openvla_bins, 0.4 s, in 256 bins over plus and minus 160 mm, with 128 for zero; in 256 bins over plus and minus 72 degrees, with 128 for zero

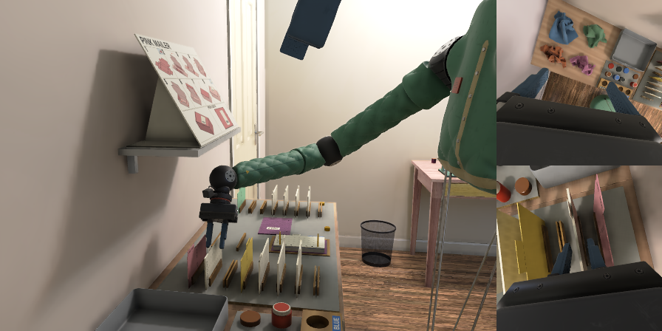R -99 235 1193, -9 92 -38, -98 -2 18, 30. L 37 -90 273, -35 91 21, 4 -20 98, 110. Base. Camera 573, -1 -98 -21

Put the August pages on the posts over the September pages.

128 134 129 128 128 128 69 128 128 128 128 128 128 255 128 128 128
